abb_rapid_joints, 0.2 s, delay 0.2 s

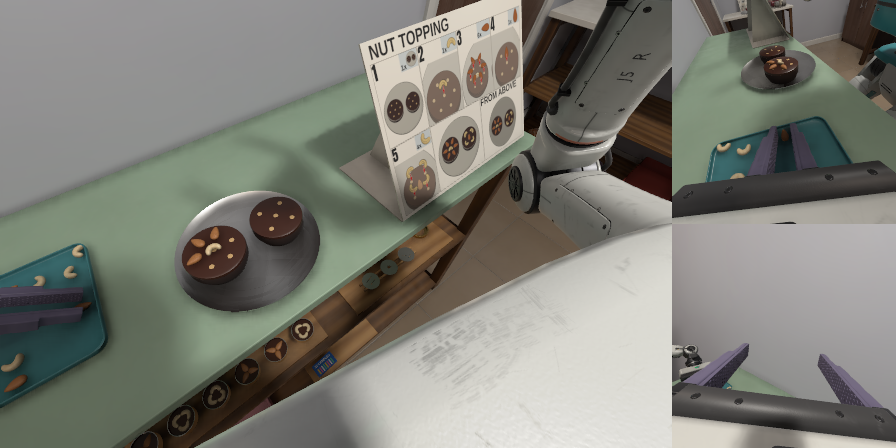R joints 52 34 5 140 -114 87 20, 447 -153 429, 79 61 -7, 61 -79 4, 128. L joints 56 67 -67 85 -48 70 -88, 459 247 23, 0 -80 -60, -100 0 0, 24. Torso joints 303. Camera 137 -33 444, 54 -26 -80, -44 -90 0
T_ROB_R: MoveAbsJ [52.4,33.8,4.9,139.8,-114.2,86.5,20.5], vmax, fine, tool0;
T_ROB_R: g_MoveTo 128.0;
T_ROB_L: MoveAbsJ [55.9,66.6,-67.3,84.8,-47.9,70.5,-88.2], vmax, fine, tool0;
T_ROB_L: g_MoveTo 23.6;
Set_torso [303.2];

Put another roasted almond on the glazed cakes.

T_ROB_L: MoveAbsJ [55.8,66.5,-67.3,84.7,-48.0,70.5,-88.4], vmax, fine, tool0;
T_ROB_L: g_MoveTo 20.6;
